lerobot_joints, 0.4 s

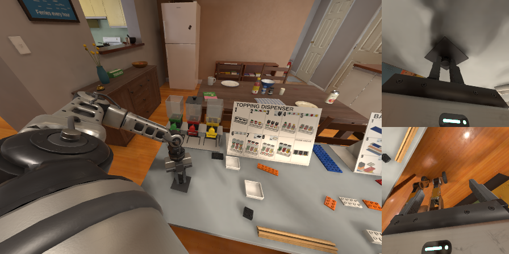R joints 102 78 -96 143 -84 91 -116, 271 -260 260, 0 0 -100, 0 -100 0, 110. L joints 53 76 -93 107 -88 56 85, 288 312 29, -16 -30 -94, 87 -50 1, 21. Torso joints 472. Base. Head 45 38. Camera 101 61 578, 56 56 -61, 71 -71 0
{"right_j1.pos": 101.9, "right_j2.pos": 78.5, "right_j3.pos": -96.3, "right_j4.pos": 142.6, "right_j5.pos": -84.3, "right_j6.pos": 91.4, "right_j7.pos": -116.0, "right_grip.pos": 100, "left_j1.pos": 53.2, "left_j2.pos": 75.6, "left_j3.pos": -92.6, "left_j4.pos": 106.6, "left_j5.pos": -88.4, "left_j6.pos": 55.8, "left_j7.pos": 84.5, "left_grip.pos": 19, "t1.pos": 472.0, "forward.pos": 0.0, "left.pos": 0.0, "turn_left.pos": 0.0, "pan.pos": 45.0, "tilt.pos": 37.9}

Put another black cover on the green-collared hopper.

{"right_j1.pos": 101.9, "right_j2.pos": 78.5, "right_j3.pos": -96.3, "right_j4.pos": 142.6, "right_j5.pos": -84.3, "right_j6.pos": 91.4, "right_j7.pos": -116.0, "right_grip.pos": 100, "left_j1.pos": 53.9, "left_j2.pos": 76.7, "left_j3.pos": -92.0, "left_j4.pos": 108.0, "left_j5.pos": -88.1, "left_j6.pos": 57.1, "left_j7.pos": 85.0, "left_grip.pos": 0, "t1.pos": 472.1, "forward.pos": 0.0, "left.pos": 0.0, "turn_left.pos": 0.0, "pan.pos": 45.0, "tilt.pos": 37.9}
